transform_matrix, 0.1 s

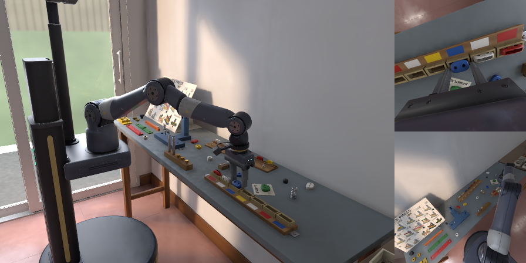R 379 -597 46, 7 0 -100, 0 100 0, 49. Base. Camera -294 -1332 570, 52 79 -32, 84 -55 2
matrix: -0.997 -0.004 0.073 0.379 -0.004 1.000 0.001 -0.597 -0.073 0.001 -0.997 0.046; gripper: 0.049
base: 0.000 0.000 0.000

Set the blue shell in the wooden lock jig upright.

gripper: 0.040
